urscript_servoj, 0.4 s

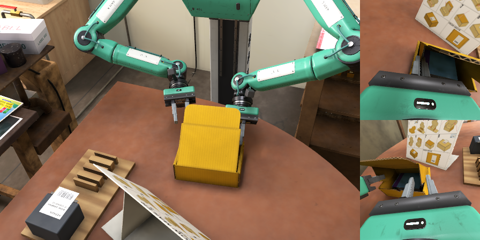R joints 45 37 -97 118 -36 -66 97, 516 -47 144, 90 34 -28, 34 -94 -3, 32. L joints 70 34 -122 116 -6 -85 125, 547 157 108, 86 8 -51, 14 -99 8, 2. Torso joints 704. Base. Camera 1429 283 1011, -70 -26 -67, -29 96 -7
servoj([0.7889, 0.6518, -1.7011, 2.0621, -0.6215, -1.1474, 1.6903]) # right
rq_move(180) # right
servoj([1.2200, 0.6017, -2.1229, 2.0285, -0.1072, -1.4901, 2.1779]) # left
rq_move(250) # left
set_torso([0.704])
set_base([0.000, 0.000, 0.0000])

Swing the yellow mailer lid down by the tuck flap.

servoj([0.8549, 0.8306, -1.7909, 1.9527, -1.3604, -0.7199, 2.0973]) # right
servoj([1.2183, 0.6028, -2.1219, 2.0257, -0.1047, -1.4833, 2.1814]) # left
rq_move(255) # left
set_torso([0.705])
set_base([0.000, 0.000, -0.0002])
